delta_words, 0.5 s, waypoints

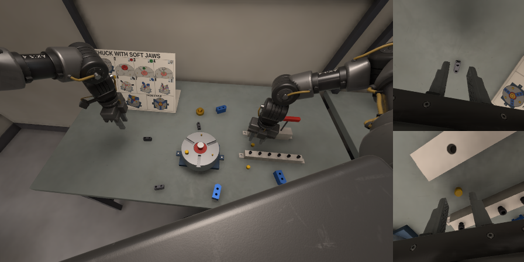R 274 635 386, 0 100 1, 93 1 -36, 36. L -308 538 411, 0 100 0, 0 0 100, 31. Base. Head -17 56. Camera 1511, 0 82 57, 100 0 0

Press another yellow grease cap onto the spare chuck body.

R down 39 tipaway 0 close 36 L right 0 B500500500
